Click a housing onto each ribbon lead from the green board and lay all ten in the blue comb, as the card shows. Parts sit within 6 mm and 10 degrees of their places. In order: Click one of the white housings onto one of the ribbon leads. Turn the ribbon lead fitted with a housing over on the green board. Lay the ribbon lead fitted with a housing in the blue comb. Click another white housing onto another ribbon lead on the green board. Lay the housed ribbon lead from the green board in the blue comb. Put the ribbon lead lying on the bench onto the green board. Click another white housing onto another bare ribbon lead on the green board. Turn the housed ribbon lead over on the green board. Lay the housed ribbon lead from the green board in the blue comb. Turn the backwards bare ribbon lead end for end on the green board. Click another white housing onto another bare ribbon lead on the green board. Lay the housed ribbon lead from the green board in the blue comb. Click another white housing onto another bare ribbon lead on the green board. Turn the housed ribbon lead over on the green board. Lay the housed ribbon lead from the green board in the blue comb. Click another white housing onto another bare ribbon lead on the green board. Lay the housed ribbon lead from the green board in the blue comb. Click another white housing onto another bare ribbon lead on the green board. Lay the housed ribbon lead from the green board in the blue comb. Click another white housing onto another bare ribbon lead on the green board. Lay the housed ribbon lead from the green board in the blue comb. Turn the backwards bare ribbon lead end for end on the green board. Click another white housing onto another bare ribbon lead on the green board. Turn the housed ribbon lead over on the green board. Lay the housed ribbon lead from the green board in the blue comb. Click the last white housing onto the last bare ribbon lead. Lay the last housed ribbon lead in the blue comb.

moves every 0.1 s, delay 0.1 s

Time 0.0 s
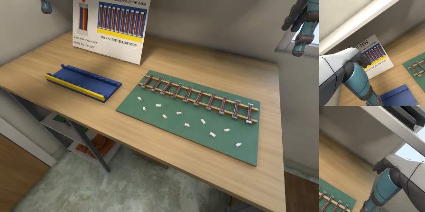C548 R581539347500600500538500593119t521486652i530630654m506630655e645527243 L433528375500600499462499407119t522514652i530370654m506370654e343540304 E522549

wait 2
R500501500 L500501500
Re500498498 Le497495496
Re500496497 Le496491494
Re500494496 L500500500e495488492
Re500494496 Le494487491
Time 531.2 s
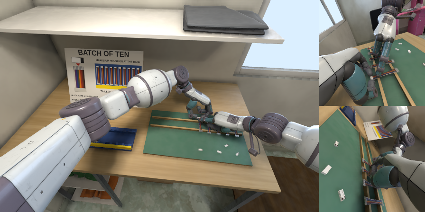C544 R567649366501589546417475550000t544596617i540637649m508549580e658575245 L547652378504594467400505502004t524461632i527428635m508446589e441587324 E500546

Lm501500496
Ri505481505 L500503502m500500496
Lm500500496
Ri505481506 Lm500500496
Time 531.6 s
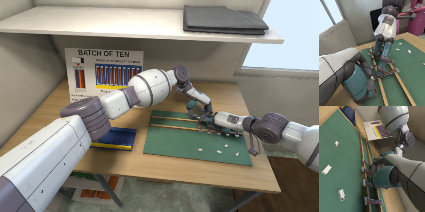C544 R567649366501589546417475550000t544596617i540637649m508549580e658575245 L547652379504594467400505502003t525460633i527429635m509446585e441586324 E500546

hold
hold
Lm500500501
Lt499498500
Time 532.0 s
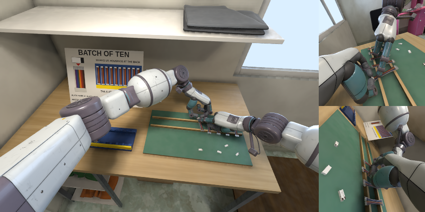C544 R567649366501589546417475550000t544596617i540637650m508549580e658575245 L547652379504594467400505502000t525457631i528432634m509446581e441586324 E500546

Li500503499
Lt500500501i499500500m500500503
Lt500504502i499494501m500500507
Lt500507503i499489501m500501509
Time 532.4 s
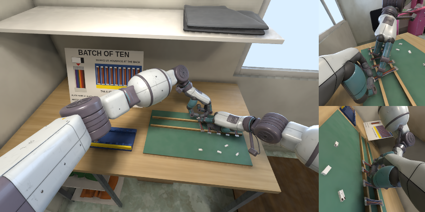C544 R567649366501589546417475550000t544596617i540637650m508549580e658575245 L547652379504594467400505502000t524455630i528432634m509446584e441586325 E500546

Lt500508503i499490501m500500506
Ri504481505 Lt500507502m500500504
Lt500507503
hold
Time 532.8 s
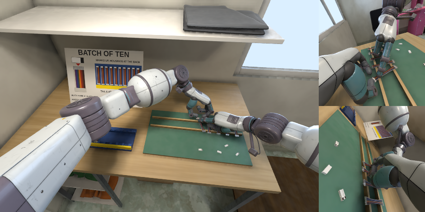C544 R567649366500589546417475549000t544596617i541637650m508549580e658575245 L547652379504594467400505502007t524460631i526421636m509446592e441586325 E500546

Lt500506504
R500516501i503481504
R499513502 Lt499506504
R496509504 L500505500
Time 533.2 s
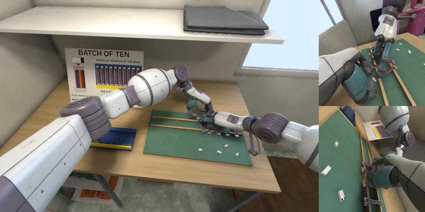C544 R566648366501589546417475549000t544596617i541635650m508549580e657576246 L547651379504594467400505502009t525462632i526421636m509446593e441586325 E500546

R495505505i503482504 L500504499
R492500506i503485504e494504514 L500504499
R491496507i502489503
R493492504i502493502 Lt500499500
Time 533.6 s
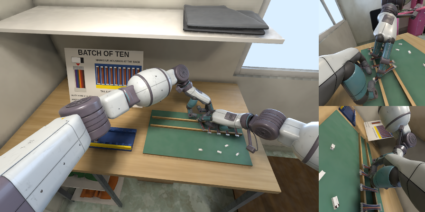C544 R564646367503589545416478550000t544596617i541624653m508549580e656576249 L547652378504594467400505502013t524467635i526421636m509446593e440586324 E500546

R498487502i502495502 Lt501496498
R505484500i501505499
R512484498499501498500i497512497
R528485494500502499500i496513497 Lt500499499
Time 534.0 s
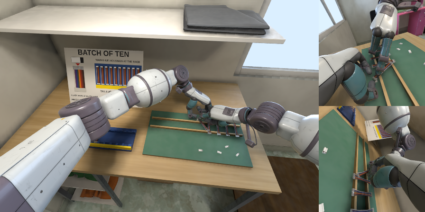C544 R564640368507590543415482550000t544596617i544622654m508549580e657573248 L547652378504594467400505502010t524464634i526421636m509446593e440586323 E500546

R540484491500502500500i497511497
R534489492500502500500i499506498
hold
hold
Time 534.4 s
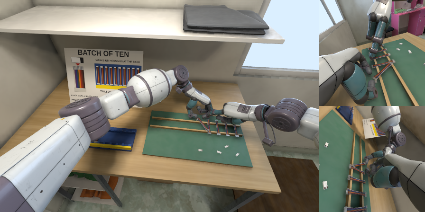C544 R576634365508590543417482553000t544596617i540635650m508549580e661564242 L547652378504594467400505502009t524463633i526421636m509446593e440587324 E500546

R499501501
hold
hold
L501500498
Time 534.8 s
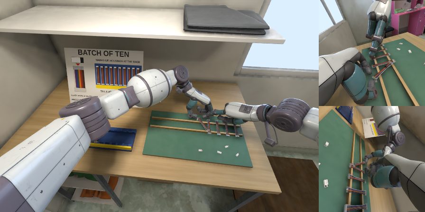C544 R576635365508590543417483553000t544596617i540636650m508549580e662564242 L547652378504594466400505502009t524463633i526421636m509446593e440586323 E500546

R501501499 L501500497
L500500498
hold
R500501500
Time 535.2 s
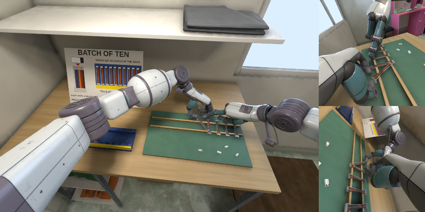C544 R577635365508590543417483553000t544596617i540636650m508549580e662564241 L547652377504594467400505502009t524463633i526421636m509446593e440587323 E500546

hold
hold
R501496500
R503491499500501500500
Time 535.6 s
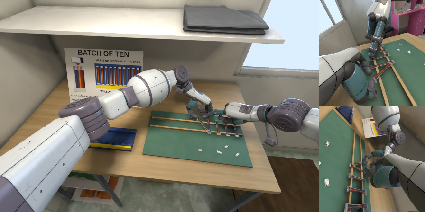C544 R577635365508590543417483553000t544596617i540636650m508549580e662563241 L547652377504594467400505502009t524463633i526421636m509446593e440587323 E500546

R512488498500503500500
R522490496500504500500
R524495495500503500500 L500499500502498501500
R518500496500502500500 L499497500505496501500
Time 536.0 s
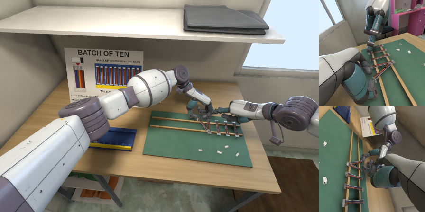C544 R583630364510590543419483556000t544596617i540636650m508549580e664558237 L547652377504594467400505502009t524463633i526421636m509446593e439587323 E500546

R509503498 L497495501510492500500
L494493500515489500500
L493491498517488500500
L493490495517488500500
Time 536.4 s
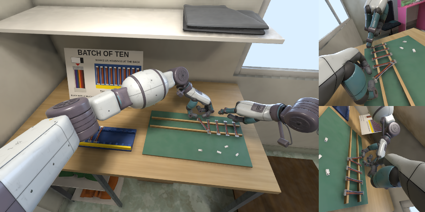C544 R586631363510590543420482557000t544596617i540636650m508549580e664557236 L546650378505598483400504491009t524463633i526421636m509446593e425585323 E500546

L495492495514490499500e468491498
L497495496510494499500
L499498499505497500500
L500501499501499500500
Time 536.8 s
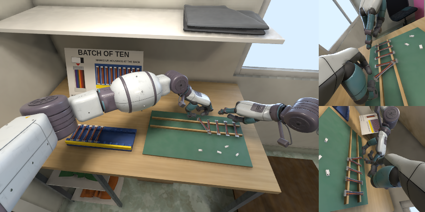C544 R586631363511590543420482557000t544596617i540636650m508549580e664557236 L544647378507600501402507480009t524463633i526421636m509446593e415583322 E500546

hold
L499500500
hold
hold
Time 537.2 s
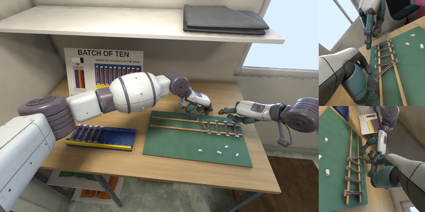C544 R586631363511590543420483557000t544596617i540636650m508549580e664557236 L544647377507600501402507479009t524463633i526421636m509446593e415583322 E500546

hold
R500500501 L500500501
hold
hold
hold
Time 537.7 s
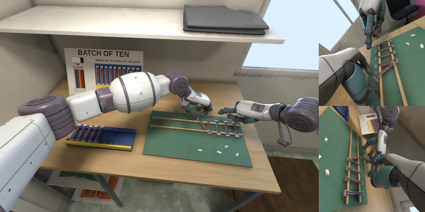C544 R586631363511590543420483557000t544596617i540636650m508549580e664557236 L544647378507600501402507480009t524463633i526421636m509446593e415583322 E500546

L501502500493496498500
L501503501487492496500
L502505502483489495500
L502504502483489495500
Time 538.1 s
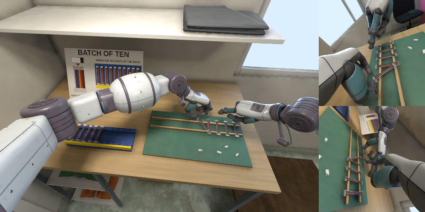C544 R586631363511590543420483557000t544596617i540636650m508549580e664557236 L544647378512598487405507469009t524463633i526421636m509446593e417585321 E500546

L502506501483490495500
L502505501484491496500
L502508501490494497500
L502510500496497499500e503504499
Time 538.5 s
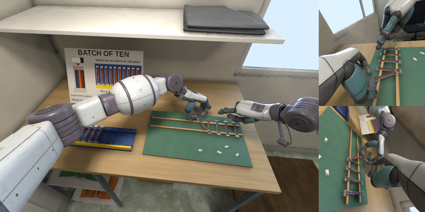C544 R586631363511590543420483557000t544596617i540636650m508549580e664557236 L546650377520593469410505457009t524463633i526421636m509446593e420590319 E500546

L501508500
L500504500
hold
hold
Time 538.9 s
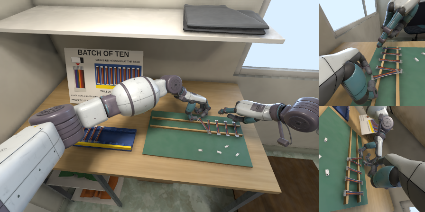C544 R586630363511590543420483557000t544596617i540636650m508549580e664557236 L546652377520593468410504456009t524463633i526421636m509446593e420590319 E500546

hold
Lt499498501i500504500
L501502501t499496501i500505500
Lt500496500i501505500
Lt500495500i501505500
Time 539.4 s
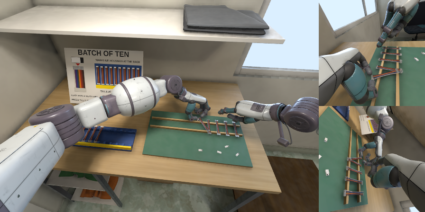C544 R586630363511590543420483557000t544596617i540636650m508549580e664557236 L546652377520593468410504456006t525462634i526425636m509446593e420590320 E500546

Lt500496499i501505500
Lt499496499i500505500
Lt500499499i500501499
Lt500496498i501504498m500500498
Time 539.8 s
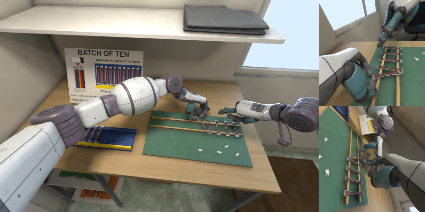C544 R586631363511590543420483557000t544596617i540636650m508549580e664557236 L546652377520593468410504456000t524459634i527430636m509446593e420590320 E500546

Lt500494497i501505497m500501496
hold
Lt500496499i500503499m500500496
Lt500497500i500502500m500500496
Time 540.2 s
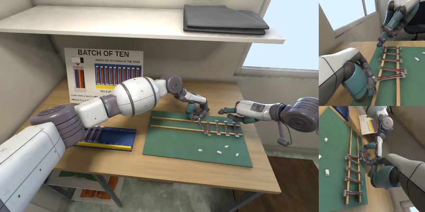C544 R586631363511590543420483557000t544596617i540636650m508549580e664557236 L546652377520593468410504456000t524454631i528435633m509447589e420590319 E500546

Lt500499501i500501501m500500496
Lm500500499
Lt500500499i500500499m500500502
Lt500504500i499494500
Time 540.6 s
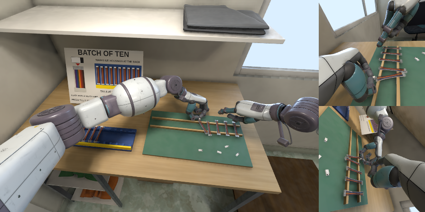C544 R586630363511590543420483557000t544596617i540636650m508549580e664557236 L546652377520593468410504456000t524453632i528435634m509447586e420590319 E500546

Lt500508501i499490500m500499504
Lt500511503i498488501m500499504
Lt500511503
Lt500510502i499495501m499500503
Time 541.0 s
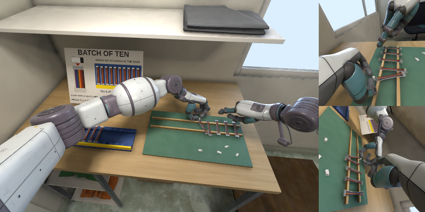C544 R586631363511590543420483557000t544596617i540636650m508549580e664557236 L546652377520593468410504456005t524460633i527424634m509446590e420590319 E500546

Lt500508500
L499502499t500506500
hold
Lt500503500
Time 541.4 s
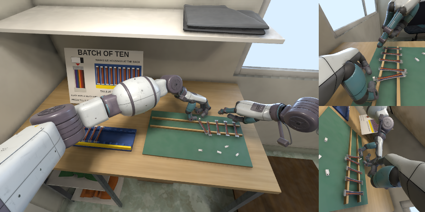C544 R586631363511590543420483557000t544596617i540636650m508549580e664557236 L546652377520593468410504456013t524467633i526421635m508446593e420590320 E500546

hold
L499501499502501499500
L499500498504502500500t500502500
L499497498508505502500t500501500
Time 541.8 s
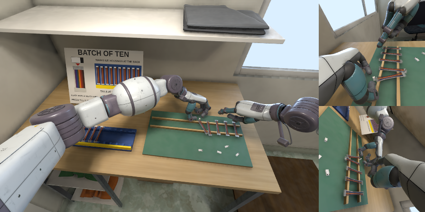C544 R586631363511590543420483557000t544596617i540636650m508549580e664557236 L546651377520593469410505457014t524467632i526421635m508446593e420590320 E500546

L499493498514508503500
L499489498517510504500t500500501
L497489498518511505500t500497500
L496491499517510505500t500496500e492484505
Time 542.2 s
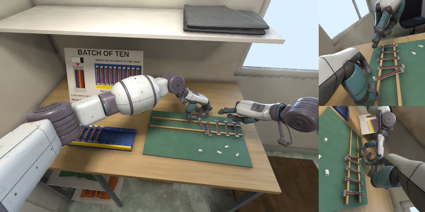C544 R586630363511590543420483557000t544596617i540636650m508549580e664557236 L545649377512598486405507469014t524468633i526421635m508446593e417586321 E500546

L497494499512508504500t500496500
L498497499507505502500
hold
L499500501
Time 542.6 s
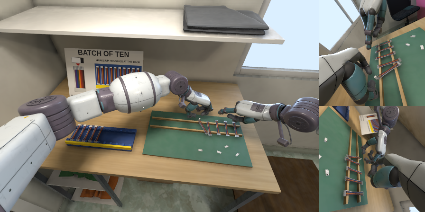C544 R586631363511590543420483557000t544596617i540636650m508549580e664557236 L544647378507600501402507480010t525464633i526421635m508446593e415583322 E500546

hold
hold
L499494498
L498490498
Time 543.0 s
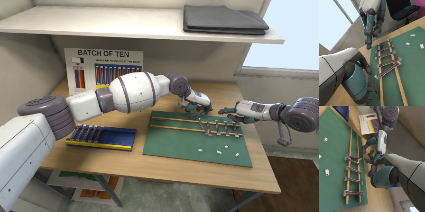C544 R586631363511590543420483557000t544596617i540636650m508549580e664557236 L544647378507600501402507480010t525463633i526421635m508446593e415582322 E500546

L497498498
L498510498
L499512499
hold
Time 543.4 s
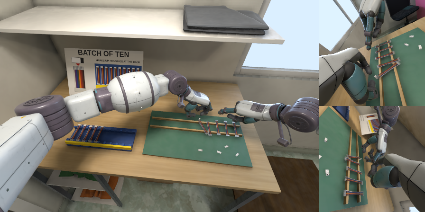C544 R586631363511590543420483557000t544596617i540636650m508549580e664557236 L543647377507600501402507479010t525463633i526421635m508446593e414583321 E500546

hold
L500500499
hold
hold
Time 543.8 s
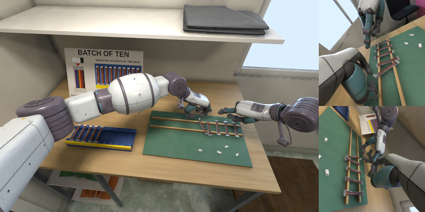C544 R586631363511590543420483557000t544596617i540636650m508549580e664557236 L543647377507600501402507480010t525463633i526421635m508446593e414583321 E500546

L500496500500498500500
L501492497500496500500
L501493491500494500500
L501498485500492500500
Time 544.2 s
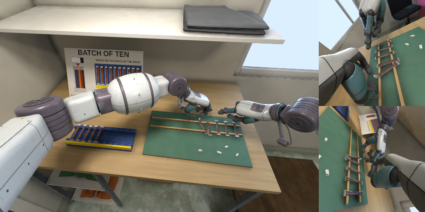C544 R586631363511590543420483557000t544596617i540636650m508549580e664557236 L543645376507600501403507476010t525463633i526421635m508446593e413583321 E500546

L500505487500493500500e492501498
L500508494501495500500
L500506499500497500500
hold
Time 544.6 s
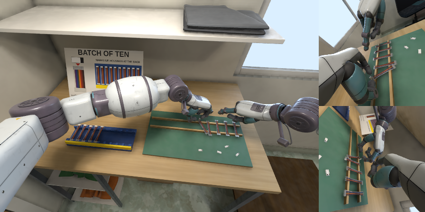C544 R586630363511590543420483557000t544596617i540636650m508549580e664557236 L543647372507600502406507468010t525463633i526421635m508446593e411583320 E500546

hold
hold
L501502502493500498500
L503503504485501496500
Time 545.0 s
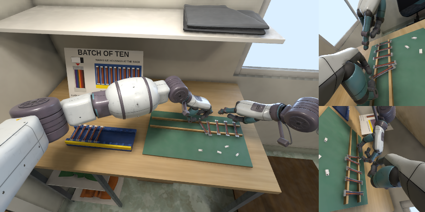C544 R586630363511590543420483557000t544596617i540636650m508549580e664557236 L543647372508600499406507467010t525463633i526421635m508446593e411584320 E500546

L503504506481501494500
L503504506480500494500
L503505505480500494500
L503504505482500495500
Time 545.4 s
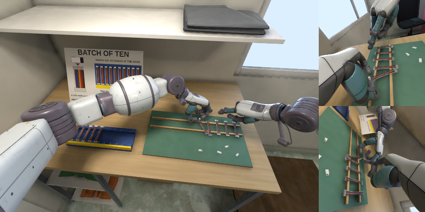C544 R586631363511590543420483557000t544596617i540636650m508549580e664557236 L545649373516595471406505466010t525463633i526421635m508446593e418588320 E500546

L503507503489500497500
L502509502495500499500
L501507500
Lt499499501
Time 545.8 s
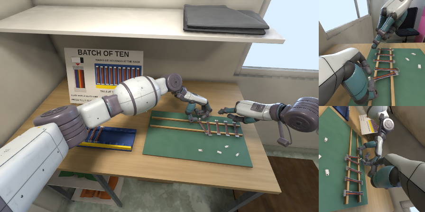C544 R586630363511590543420483557000t544596617i540636650m508549580e664557236 L546651374518590461406504465010t525463632i526421635m508446593e423591320 E500546

L500505499
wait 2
L501507500t499499501i500503500
L501509500501499500500t499497501i501505500
L501509499
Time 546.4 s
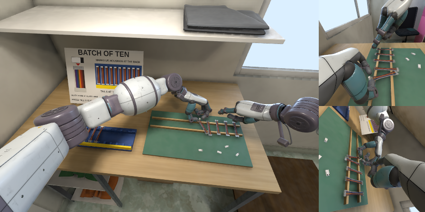C544 R586630363511590543420483557000t544596617i540636650m508549580e664557236 L546651374518591462406504465008t526462632i526422635m508446593e423591320 E500546

Li500505500
L502509499i500505500
Lt498498501i500505500
Lt498497501i500505500
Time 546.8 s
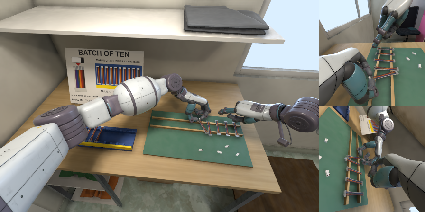C544 R586630363511590543419483557000t544596617i540636650m508549580e665557237 L546651374518591462407504464004t526461632i527428635m508446593e423591320 E500546

Li500505500
Lt498496501i500505500
Lt498500501i500501499
Lt499498500i501503498m500500499
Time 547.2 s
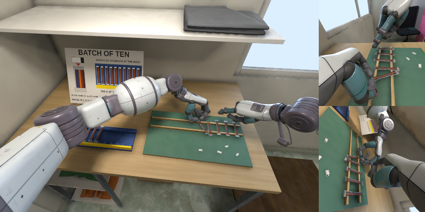C544 R586630363511590543419483557000t544596617i540636650m508549580e665557237 L546651374518591462407504464002t526461632i527432637m508446593e423591320 E500546

Lt499495499i501504496m501501496
Lt499496500i501504498m500500497
Lt500499500i500501499m500500501
Lt500501500i500500501
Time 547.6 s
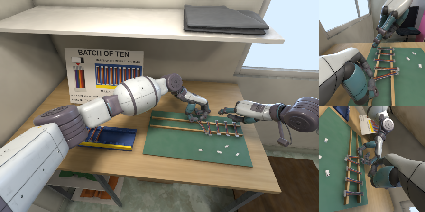C544 R586630363511590543419483557000t544596617i540636650m508549580e665557236 L546651374518591462407503464002t526462632i528432636m508446590e423591320 E500546

Li500499500
Lt499502501i500499500
Li500498500
Lt499504502i499496500
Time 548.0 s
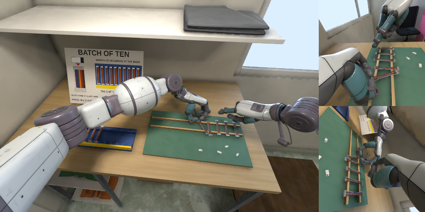C544 R586630363511590543419483557000t544596617i540636650m508549580e665557236 L546651374518591462407504465003t527462630i528431636m508446592e423591320 E500546

Lt498507503i499493500
Lt498508503i499491499m500500501
Lt497507504
Lt497507504
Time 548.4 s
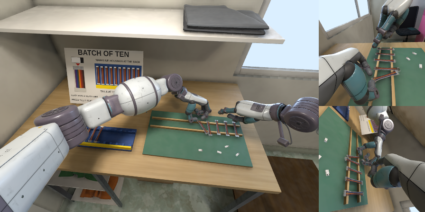C544 R586630363511590543420483557000t544596617i540636650m508549580e664557236 L546651374518591462407504465011t526466630i526422635m508446593e423591320 E500546

Lt497506503
Lt497506503
Lt497506504
Lt496506504
L498506498503500500500
L498504497507500501500t496507504
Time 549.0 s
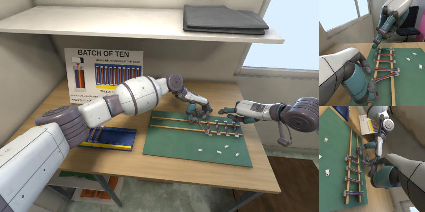C544 R586630363511590543420483557000t544596617i540636650m508549580e664557236 L546651374518591462407503465013t525467631i526420635m508446593e423591320 E500546

L497500496513500503500t497507504e482490501
L496496495518500505500t497507504
L494493494521500505500t498507504
L494491493521500505500t500504503
